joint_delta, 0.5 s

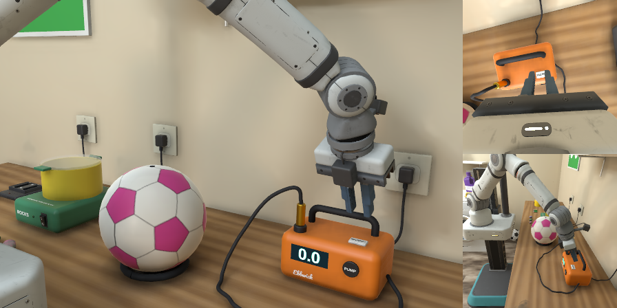R joints -50 44 82 -156 -35 -50, 472 574 157, 5 42 -90, 99 -13 -1, 20. Torso joints 532. Camera 646 -128 399, -51 83 -22, 85 52 1

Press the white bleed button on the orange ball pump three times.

R522404555490457499567
